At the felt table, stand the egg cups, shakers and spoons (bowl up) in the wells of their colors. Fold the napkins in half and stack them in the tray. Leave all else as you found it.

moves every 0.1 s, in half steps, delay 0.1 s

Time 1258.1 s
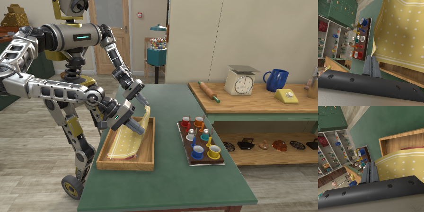C527 R486597388575566499434575502001e373549387 L487599447569561461434576501002e442590536

hold
hold
hold
hold
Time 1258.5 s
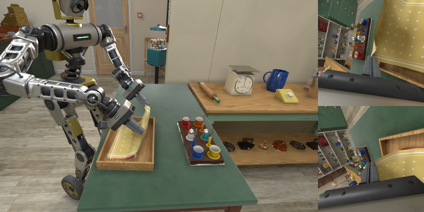C527 R486597388575566499434575502001e373549387 L487599447569561461434576501002e442590536

L497500501
hold
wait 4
R494498499501500503500 L496496500501500503500
R486496498500502504500 L487494499500502504500
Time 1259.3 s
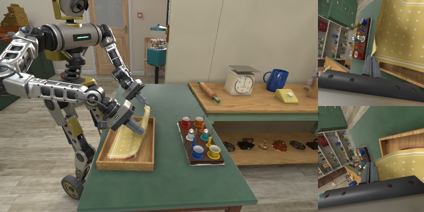C527 R486597388575566499434575502001e373549387 L487599447569561461434575501002e442590536

R477498499500502504500 L479496498500502504500
R471502501499500506500 L474502500500502504500
R468506499499500506500 L470506500500500504500
R467508501500502504500 L467508501500500504500
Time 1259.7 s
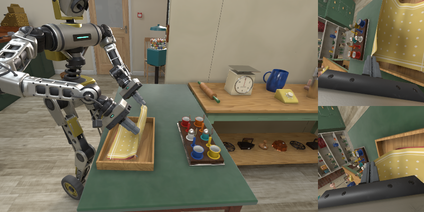C527 R481597388573569498431573502001e370547386 L482599447567563460432573502002e441591536

R467512501500502504500 L467508501500500504500
R469512502502500505500 L470510500499500506500
R470514500501500507500 L471514501501500507500
R470516500499500506500 L471516501501500507500
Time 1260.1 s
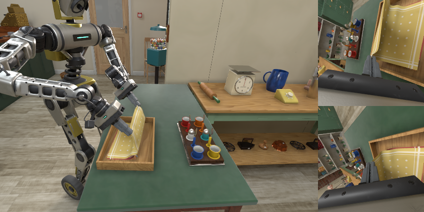C527 R474599388570571498429570503001e365547385 L475601447564565460429571502002e438592536

R471520501499500506500 L471518501499500506500
R473522501501500507500e488492497 L471520501499502506500
R473522501501500507500 L474520500501502507500
R475522502499500506500 L476522500500500509500
